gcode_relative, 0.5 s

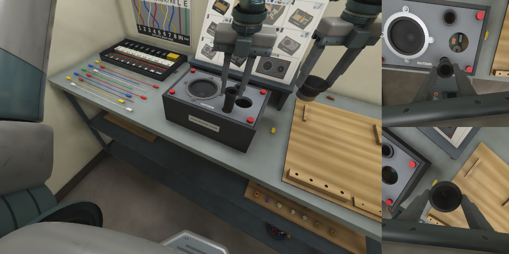R 657 -173 1020, 0 0 -100, 34 -94 0, 77. L 548 51 1012, 0 0 -100, 10 -100 0, 40. Base. Camera 128 26 1323, 60 22 -77, 34 -94 0

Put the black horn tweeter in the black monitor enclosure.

T1 G91 G1 X0.0 Y0.0 Z0.0 A0.0 B0.0 C0.0 S66.7
T2 G91 G1 X-0.3 Y1.3 Z-15.5 A0.0 B0.0 C0.0 S29.7
